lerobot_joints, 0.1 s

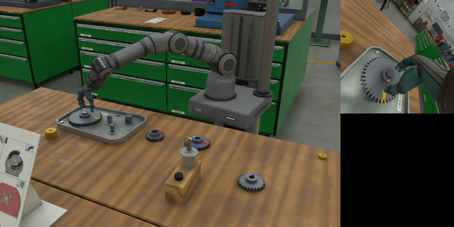R joints 29 57 5 49 -43 67 86, 544 -353 75, 0 0 -100, -13 -99 1, 53, tips 13 7 105, 17 72 106, 3 72 105. Torso joints 537. Base. Camera 1419 663 669, -74 -51 -43, -57 82 -1
{"j1.pos": 28.9, "j2.pos": 56.6, "j3.pos": 4.8, "j4.pos": 49.4, "j5.pos": -43.1, "j6.pos": 67.0, "j7.pos": 85.9, "grip.pos": 65, "thumb_x.pos": 12.6, "thumb_y.pos": 6.6, "thumb_z.pos": 104.6, "index_x.pos": 17.4, "index_y.pos": 72.1, "index_z.pos": 105.5, "middle_x.pos": 3.3, "middle_y.pos": 71.9, "middle_z.pos": 105.3, "t1.pos": 537.4, "forward.pos": 0.0, "left.pos": 0.0, "turn_left.pos": 0.0}

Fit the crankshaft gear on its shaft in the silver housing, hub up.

{"j1.pos": 25.3, "j2.pos": 46.5, "j3.pos": 6.5, "j4.pos": 64.7, "j5.pos": -45.3, "j6.pos": 67.7, "j7.pos": 95.6, "grip.pos": 66, "thumb_x.pos": 12.8, "thumb_y.pos": 6.9, "thumb_z.pos": 104.6, "index_x.pos": 17.3, "index_y.pos": 72.3, "index_z.pos": 105.5, "middle_x.pos": 3.3, "middle_y.pos": 72.2, "middle_z.pos": 105.3, "t1.pos": 537.0, "forward.pos": -0.1, "left.pos": 0.0, "turn_left.pos": 0.0}
